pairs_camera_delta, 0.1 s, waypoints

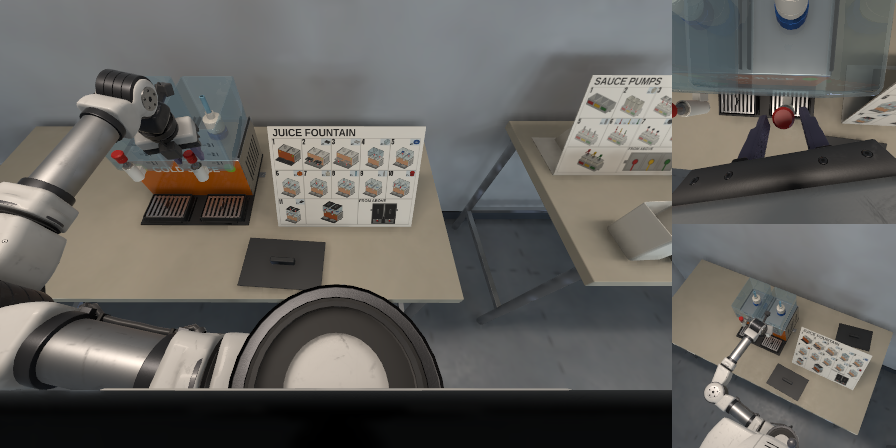R -361 -166 658, -9 21 97, 97 -21 13, 42. Base. Head 0 58. Camera 727, 0 -53 -85

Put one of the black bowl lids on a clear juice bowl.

position x=+1 y=-12 z=-22 rotation rx=+0.0 ry=-0.1 rz=+0.0 grip=-8 | base forward=+0 left=+0 turn_left=+0.0 | head pan=+0.5 tilt=-0.9
